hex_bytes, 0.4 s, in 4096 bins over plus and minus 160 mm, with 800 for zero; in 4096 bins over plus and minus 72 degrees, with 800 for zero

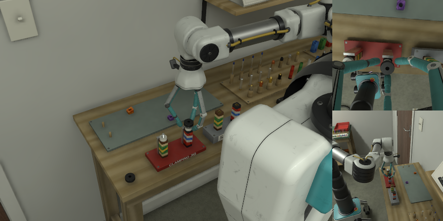R 63 651 766, 0 100 0, 100 -1 9, 36, tips 0 -25 199, 21 12 199, -21 12 199. Camera 748, -1 62 79, 100 1 0

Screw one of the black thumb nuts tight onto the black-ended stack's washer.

7FB7F97F6800800800DB98008357FE7C57DF8008347DE800
